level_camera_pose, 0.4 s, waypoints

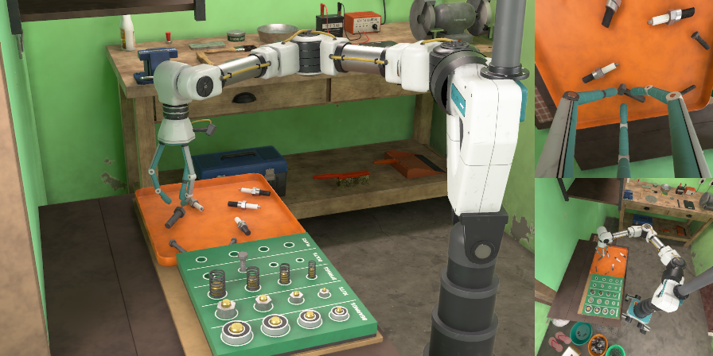R -218 759 1551, -3 100 -8, -34 -9 -94, 29, tips 0 -21 199, 19 11 199, -18 10 199. Base. Camera 825, 0 41 91, 100 1 0
R445690638497600492466491406029t500500500i500500500m500500500 B500500500

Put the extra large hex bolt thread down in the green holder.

R445699637497600492466491406029
